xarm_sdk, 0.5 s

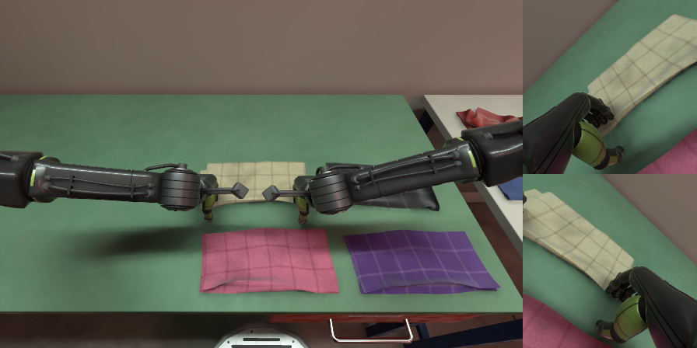R 428 -97 842, -9 2 -100, 100 3 -9, 46, tips 15 16 124, 21 77 125, 4 78 125, -12 78 121, -27 80 109. L 432 130 842, -9 1 -100, -100 -2 9, 46, tips 15 -16 124, 21 -77 125, 4 -77 125, -13 -78 122, -27 -80 109. Base. Head 0 52. Camera 99 0 1403, 62 0 -79, 0 -100 0
right.set_servo_cartesian([428.4, -96.6, 841.6, -174.9, -1.1, 91.5])
right.set_gripper_position(410)
right.move_thumb(15.1, 16.0, 124.4)
right.move_index(21.1, 77.1, 125.3)
right.move_middle(4.1, 77.6, 125.1)
right.move_ring(-12.1, 77.6, 121.3)
right.move_little(-27.1, 80.1, 109.4)
left.set_servo_cartesian([432.3, 129.9, 841.9, 174.8, 0.5, -89.0])
left.set_gripper_position(411)
left.move_thumb(15.1, -15.9, 124.2)
left.move_index(21.0, -77.4, 125.5)
left.move_middle(3.9, -77.2, 125.2)
left.move_ring(-12.7, -78.2, 121.8)
left.move_little(-27.4, -79.8, 109.1)
base.move(0.0, 0.0, 0.0)
head.move(0.2, 51.6)

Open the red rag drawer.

right.set_servo_cartesian([421.8, -97.3, 869.5, -174.9, -1.1, 91.5])
right.set_gripper_position(413)
right.move_thumb(14.8, 15.4, 124.5)
right.move_ring(-12.1, 77.7, 121.3)
right.move_little(-27.7, 79.6, 109.6)
left.set_servo_cartesian([424.8, 130.5, 869.6, 174.8, 0.6, -89.0])
left.set_gripper_position(410)
left.move_thumb(14.9, -15.8, 124.6)
left.move_index(20.8, -77.2, 125.9)
left.move_middle(3.9, -77.2, 125.1)
left.move_ring(-13.0, -78.3, 121.2)
left.move_little(-27.1, -79.7, 109.0)
base.move(0.1, 0.0, 0.0)
